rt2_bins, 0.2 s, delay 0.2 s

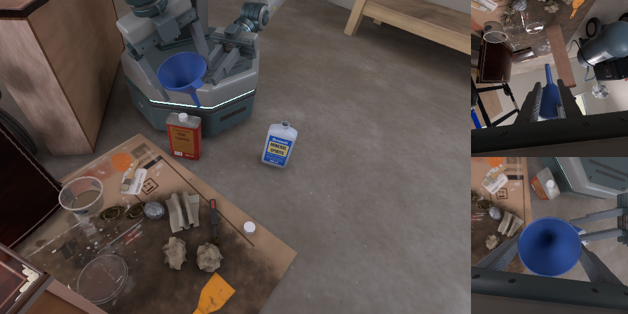R 430 -301 436, 0 34 -94, 1 94 34, 112. L 406 -219 402, 34 -88 -32, 94 32 12, 34. Camera 880 -560 748, -47 47 -74, 64 77 8

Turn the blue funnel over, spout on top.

0 128 128 128 128 128 128 38 134 112 122 128 128 128 188
